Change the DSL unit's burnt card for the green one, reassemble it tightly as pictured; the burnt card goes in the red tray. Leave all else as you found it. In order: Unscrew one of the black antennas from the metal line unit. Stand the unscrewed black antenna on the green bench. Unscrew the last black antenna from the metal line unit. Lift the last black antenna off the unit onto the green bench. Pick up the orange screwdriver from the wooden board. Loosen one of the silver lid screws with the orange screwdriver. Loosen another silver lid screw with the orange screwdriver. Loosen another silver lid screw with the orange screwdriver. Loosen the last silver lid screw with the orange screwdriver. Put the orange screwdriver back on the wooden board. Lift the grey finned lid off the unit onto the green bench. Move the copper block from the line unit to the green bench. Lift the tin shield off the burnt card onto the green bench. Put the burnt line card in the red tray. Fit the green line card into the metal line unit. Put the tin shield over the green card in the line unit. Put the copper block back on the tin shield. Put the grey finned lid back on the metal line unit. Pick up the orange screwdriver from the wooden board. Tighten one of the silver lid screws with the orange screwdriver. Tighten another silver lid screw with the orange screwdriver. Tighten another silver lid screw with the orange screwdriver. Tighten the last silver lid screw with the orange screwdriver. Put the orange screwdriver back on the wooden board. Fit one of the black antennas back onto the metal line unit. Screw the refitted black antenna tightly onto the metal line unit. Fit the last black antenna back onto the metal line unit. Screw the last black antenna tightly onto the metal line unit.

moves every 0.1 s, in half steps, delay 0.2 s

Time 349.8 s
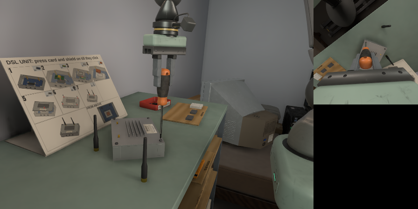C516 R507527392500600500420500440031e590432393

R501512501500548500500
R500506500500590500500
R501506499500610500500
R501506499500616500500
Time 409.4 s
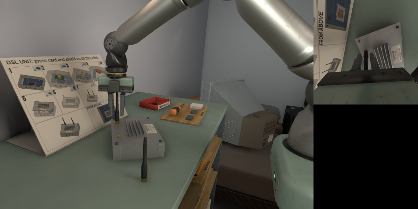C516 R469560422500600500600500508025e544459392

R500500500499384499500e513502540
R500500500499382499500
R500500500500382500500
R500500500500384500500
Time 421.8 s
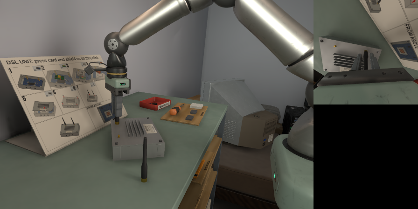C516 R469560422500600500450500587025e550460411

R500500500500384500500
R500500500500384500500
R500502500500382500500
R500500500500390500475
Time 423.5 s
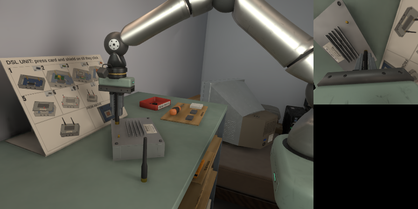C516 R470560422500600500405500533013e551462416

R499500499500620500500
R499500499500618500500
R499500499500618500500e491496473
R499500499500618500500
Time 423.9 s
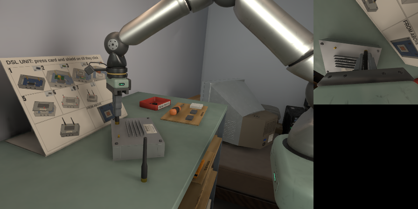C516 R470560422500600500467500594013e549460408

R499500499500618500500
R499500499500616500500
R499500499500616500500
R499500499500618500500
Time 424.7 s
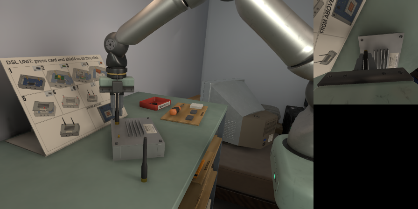C516 R470560422500600500599500511013e544459394

R499500501500620500500
R501500501500620500500
R500500500500618500500
R500500500500610500516
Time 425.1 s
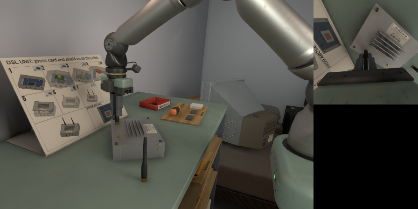C516 R469560422500600500571500430014e542460387

R500500500501568499500
R501500499501526499500
hold
R500500500
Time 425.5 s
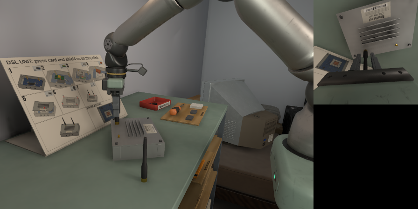C516 R469560422500600500506500400030e540462381

hold
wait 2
R500470500
R500436500
R501408499499498501500
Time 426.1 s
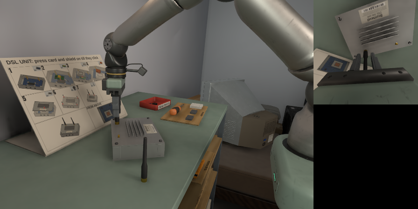C516 R469560422500600500504500400030e540462381

R501402499500494500500
R505420490500476500500
R511450476499454499500
R517478462500432500500
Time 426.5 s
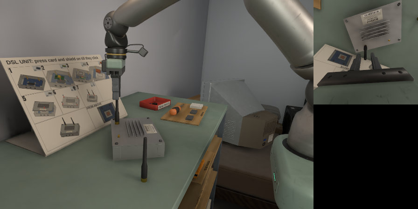C516 R469542422500600500506500400030e545456380

R522498450500414500500
R524508443500406500500
R524512443500404500500
R526512443500404500500
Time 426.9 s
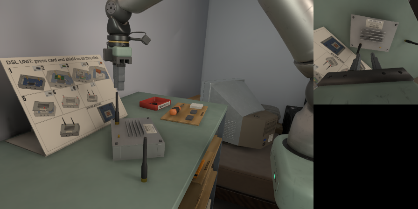C516 R472535415500600500544500410030e552449379

R526512443501406499500
R525512444501406499500
R524514443499404499500
R524514443499404499500
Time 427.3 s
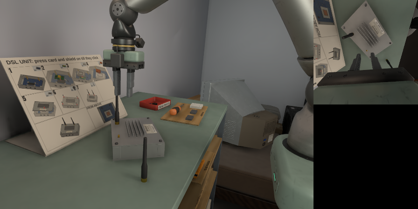C516 R479538401500600501596501472030e559444378

R524512443500406500500
R525512442500406500500
R525512444499406499500
R525514444499404499500
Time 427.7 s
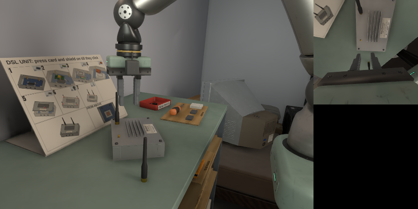C516 R484541389500600500590500543030e564441378

R525512444500404500500
R525512444500406500500
R523512446500406500500
R520512448500408500500
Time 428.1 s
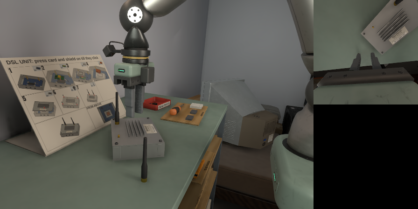C516 R489544378500600500546500589030e568439378

R520510451500414500500
R517508460500436500500
R516508467500460500500
R509506478499482499500
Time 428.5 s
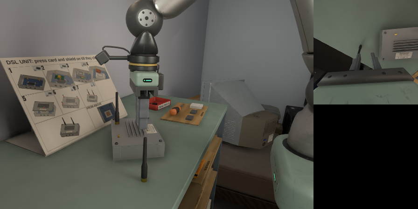C516 R495547365500600500470500595030e569438378

R505502490
R503500497500500500500
R501500499
hold
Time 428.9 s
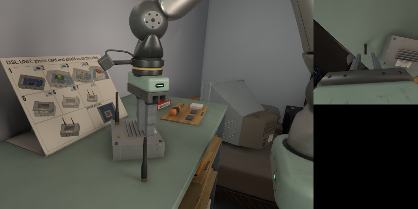C516 R497548360500600500453500588030e570438377

hold
R500528500
R500556500
R499576501
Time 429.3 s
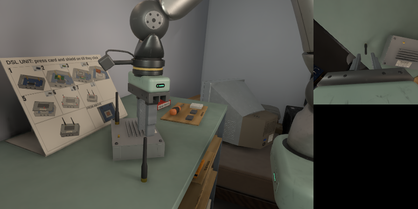C516 R497548360500600500453500588030e570438377

R500580500
R501574499
R500556500
R501534501
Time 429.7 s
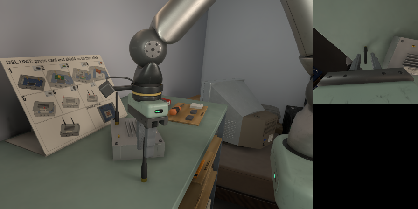C516 R497561360500600500453500588030e561443377

R500514500
R500504500
hold
hold
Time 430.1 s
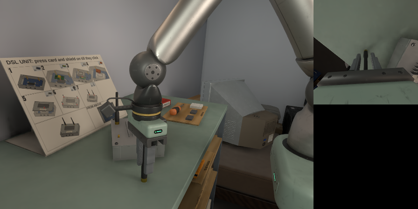C516 R497571360500600500453500588030e556446377

R500498500500500500470
hold
hold
hold
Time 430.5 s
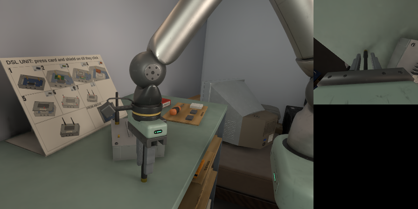C516 R497571360500600500453500588016e556446377

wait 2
R500496500
R500490500
R497476503500494500500
R494462508500482500500
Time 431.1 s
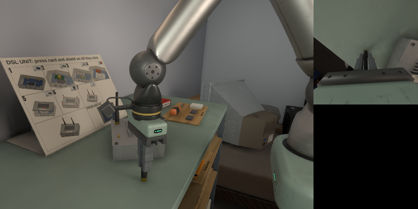C516 R497571360500600500453500588014e556446377

R489458521500458500500
R482460533500432500500
R473468544500416500500
R468476551500410500500
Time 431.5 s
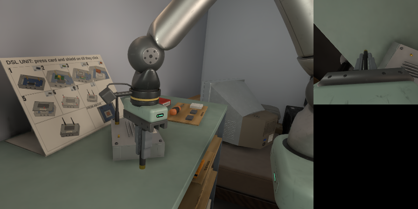C516 R496564362500600500439500579014e560444379

R468480554501406499500
R467480555500406500500
R468482554500406500500
R468482554500406500500
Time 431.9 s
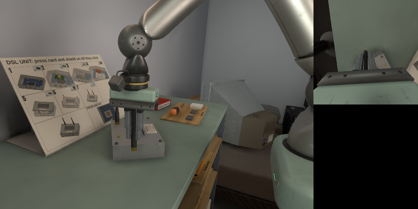C516 R488557374500600500401500514014e560445390

R468482554500406500500
R470482553500406500500
R471484548500408500500
R474488543499414501500
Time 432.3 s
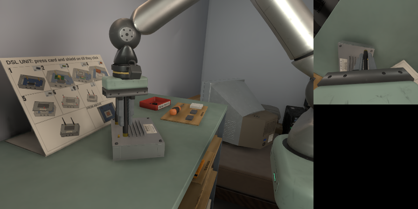C516 R482554385501600500412500453014e558449401

R479504533499436501500
R486518524501460501500
R493518510501480501500
R500510503500494500500
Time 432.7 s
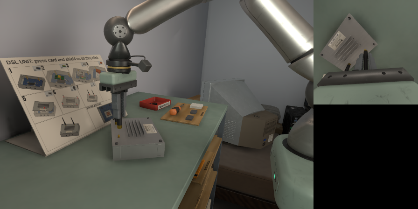C516 R476552394500600500458500409014e556454411

hold
R500502500
hold
hold
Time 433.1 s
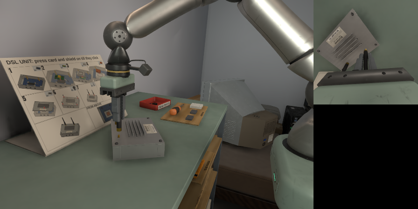C516 R476554395500600500463500407014e555456412

R500512500
R499522501500504500500
R499520501500522500500
R500512500500548500500
R501510499500576500500
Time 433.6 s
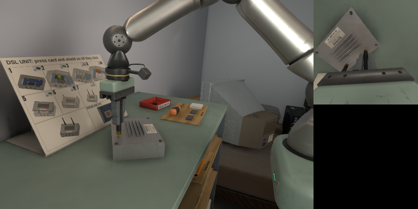C516 R475557395500600500462500408014e554457412

R500508500500598500500
R500504500500608500500
R500504500501610499500
R500504500501610499500
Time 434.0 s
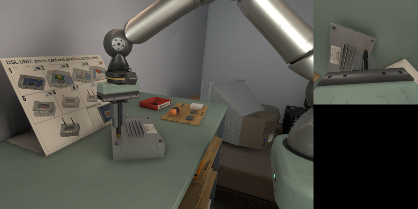C516 R475559395500600500419500441014e553455408

R500504500500610500500
R500504500500610500500
R500504500501610499500
R500504500501610499500
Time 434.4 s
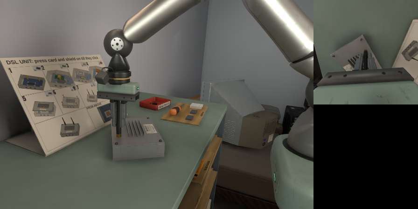C516 R476559395500600500402500521014e552453400

R499504499500610500500
R499504499500610500500
R499504499500610500500
R499504499500610500500
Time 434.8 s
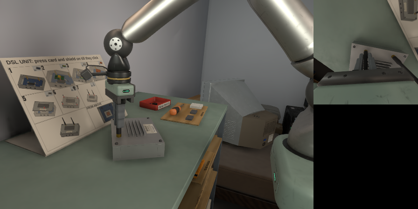C516 R476559395500600500460500592014e552452393

R499504499500610500500
R499504499500610500500
R499504499500610500500
R499504499500610500500
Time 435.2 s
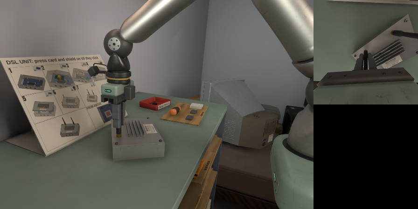C516 R476559395500600500542500591014e551451385

R499504499500610500500
R499504499500610500500
R499504499500610500500
R499504499500610500500
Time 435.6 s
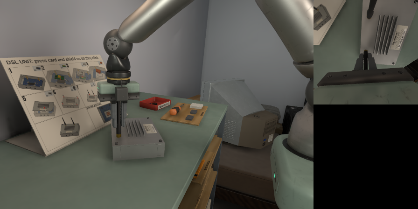C516 R476559395500600500592500539014e550451378

R499504499500610500500
R500504500500610500500
R500504500500610500500
R500504500500610500500
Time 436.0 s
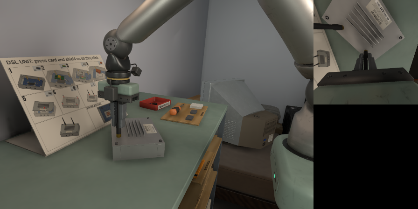C516 R475559395500600500585500448014e548453371

R500504500500602500500
R500504500500562500500
R500504500500522500500
hold
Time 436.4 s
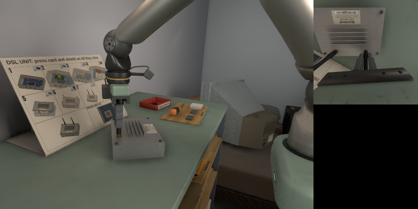C516 R475559395500600500525500403014e547455364

hold
R500502500500498500511
R500500500500490500500
R501500499500450500500
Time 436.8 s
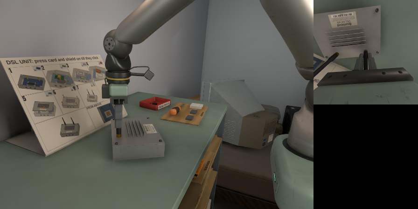C516 R475559395500600500520500402014e547455363

R501500499500406500500
R501500501500386500500
R500500500500382500500
R500500500500382500500
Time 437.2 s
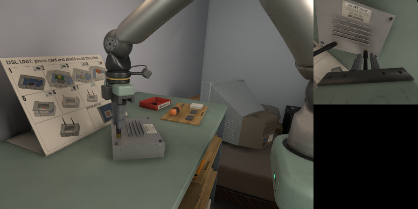C516 R476559395500600500564500423025e548454366

R500500500500384500500
R500500500500384500500
R500500500500382500500
R500500500500382500500
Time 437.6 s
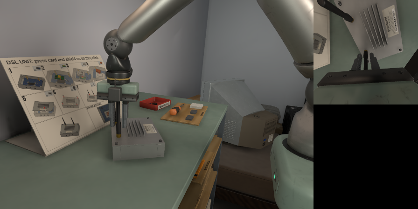C516 R476559395500600500600500491025e549452374

R500500500500384500500
R500500500500384500500
R500500500500384500500
R500500500500384500500
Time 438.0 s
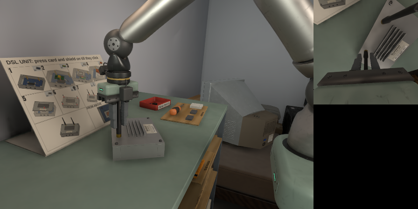C516 R476559395500600500561500579025e550451382

R500500500501384499500
R500502500501382499500
R500502500499382499500
R500500500499384499500
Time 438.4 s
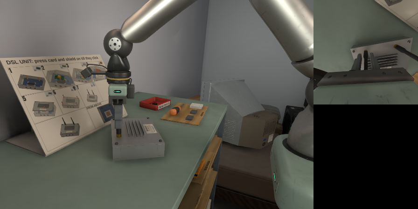C516 R476559395500600500487500599025e551451389

R500498500500384500500
R500500500500382500500
R500502500500382500500
R500500500500384500500
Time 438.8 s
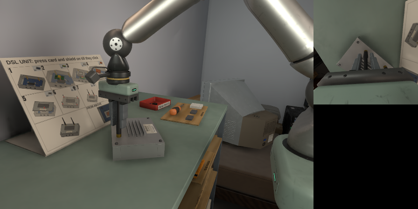C516 R476559395500600500409500542025e552452397

R500498500500384500500
R500500500500384500500
R500502500499392501475
R500500500499432501500
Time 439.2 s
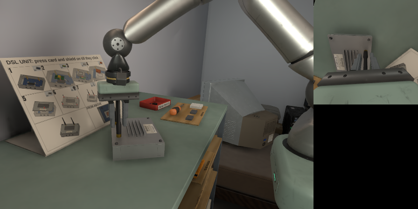C516 R475559395500600501411501455025e553455405

R500500500500476500500
hold
hold
hold
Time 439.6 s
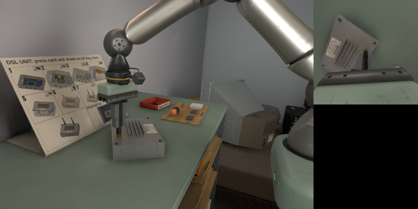C516 R476559395500600500436500423013e553456410

R500500500500550500500
R500500500500600500500
R500500500500616500500
R500500500500618500500
R500500500500618500500
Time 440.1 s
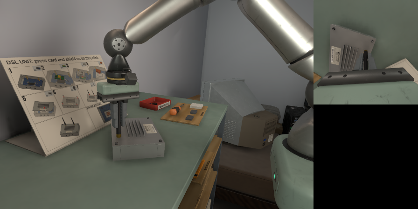C516 R476559395500600500413500452013e553455406

R500500500500616500500
R500500500500616500500
R500500500500618500500
R500500500500618500500
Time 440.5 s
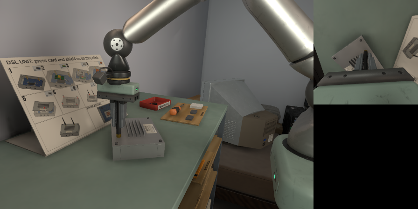C516 R476559395500600500404500528013e552453398

R500500500500616500500
R500500500500616500500
R500500500500616500500
R500500500500618500500
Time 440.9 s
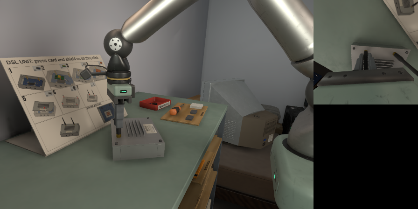C516 R476559395500600500462500592013e551451391

R500500500500618500500
R500500500500618500500
R500500500500616500500
R500500500500616500500
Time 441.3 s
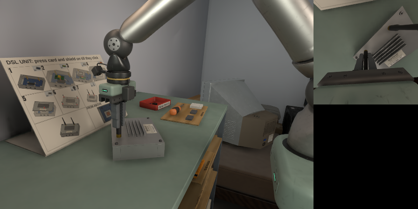C516 R476559395500600500548500588013e550451383

R500500500500616500500
R500500500500616500500
R500500500500618500500
R500500500500618500500
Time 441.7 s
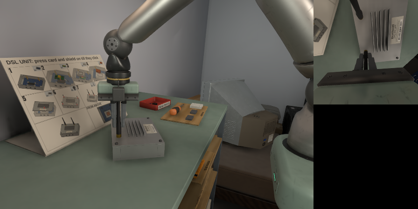C516 R476559395500600500598500517013e549452376

R500500500500616500500
R500502500500616500500
R500500500500610500511
R500500500500568500500
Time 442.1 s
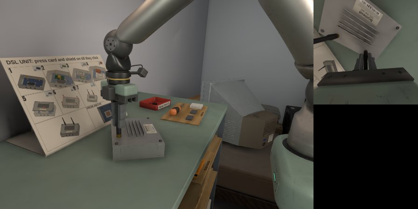C516 R476560395500600500567500426013e548453368

R500500500500522500500
hold
R500502500500492500500
R500502500500450500500
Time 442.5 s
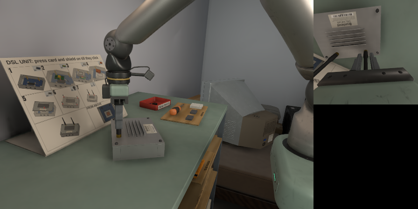C516 R476559395500600500521500402024e547455363

R500500500500406500500
R500498500500386500500
R500500500500382500500
R499500501500382500500
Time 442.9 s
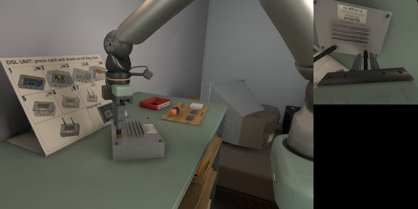C516 R476560395500600500546500411024e548454367

R500500500500384500500
R500500500500384500500
R500500500500382500500
R500500500500382500500
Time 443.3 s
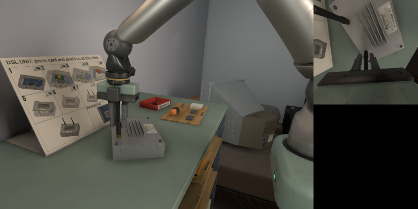C516 R475560395500600500600500491024e549452375

R500500500500384500500
R500500500500384500500
R500500500500384500500
R500500500500384500500
